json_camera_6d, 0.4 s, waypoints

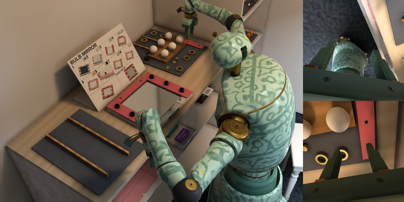R 229 -402 2107, 5 74 67, 54 -58 61, 50. L -5 219 1383, 4 73 69, -25 -66 71, 72. Base. Camera 2029, -5 -73 -68
{"right": {"position": [0.229, -0.402, 2.107], "rotation": [-0.840, -0.332, 0.430, 0.541, -0.581, 0.609], "gripper": 0.050}, "left": {"position": [-0.005, 0.219, 1.383], "rotation": [-0.968, 0.197, -0.154, -0.247, -0.658, 0.712], "gripper": 0.072}, "base": [0.000, 0.000, 0.000]}

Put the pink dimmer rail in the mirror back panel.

{"right": {"position": [0.247, -0.427, 2.137], "rotation": [-0.803, -0.371, 0.466, 0.594, -0.560, 0.578], "gripper": 0.050}, "left": {"position": [-0.005, 0.220, 1.383], "rotation": [-0.968, 0.197, -0.153, -0.247, -0.657, 0.712], "gripper": 0.072}, "base": [0.000, 0.000, 0.000]}
